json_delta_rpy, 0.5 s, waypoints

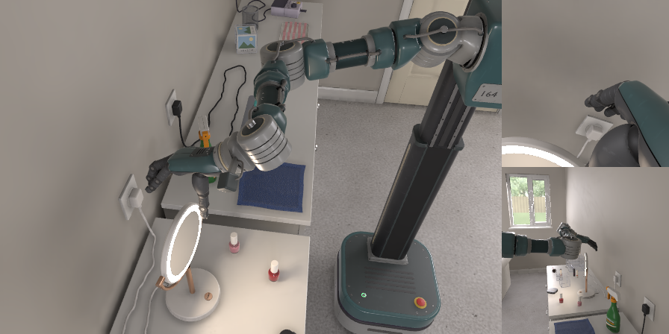R 475 -664 344, 14 -32 -94, -22 -93 28, 96, tips 15 -12 123, 21 103 125, 4 106 125, -13 106 122, -28 103 103. Camera 939 -454 932, -69 -10 -71, -15 99 0

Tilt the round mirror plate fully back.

{"arm": {"position": {"x": 12.4, "y": -14.2, "z": -69.1}, "rotation": {"roll": 5.0, "pitch": -0.9, "yaw": 0.6}, "grip": 0.90, "thumb": {"thumb_x": 0.0, "thumb_y": 8.0, "thumb_z": 1.0}, "index": {"index_x": 0.0, "index_y": -3.0, "index_z": 0.0}, "middle": {"middle_x": 0.0, "middle_y": -8.7, "middle_z": 0.0}, "ring": {"ring_x": 0.7, "ring_y": -7.2, "ring_z": 0.1}, "little": {"little_x": 0.0, "little_y": -0.6, "little_z": 0.5}}}
